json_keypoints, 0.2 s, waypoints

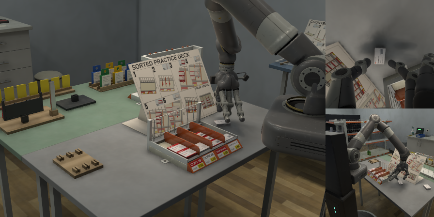R 396 -322 65, -1 2 -100, -62 78 3, 47, tips 0 -36 175, 30 119 162, 0 33 178, -30 119 162. Base. Camera 20 1178 680, 37 -85 -37, -91 -41 3
{"arm": {"points": [397.4, -324.8, 184.9, 416.2, -348.1, 64.0, 375.0, -295.8, 65.9], "thumb": [0.0, -36.5, 175.5], "index": [30.3, 119.4, 161.6], "middle": [0.0, 33.4, 178.0], "ring": [-30.3, 119.2, 161.7]}, "base": [0.0, 0.0, 0.000]}

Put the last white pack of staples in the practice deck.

{"arm": {"points": [396.2, -324.3, 180.8, 415.3, -347.9, 59.9, 373.4, -295.1, 61.8], "thumb": [0.0, -35.9, 176.0], "index": [30.3, 124.3, 157.1], "middle": [0.0, 34.4, 178.0], "ring": [-30.3, 124.3, 157.7]}}
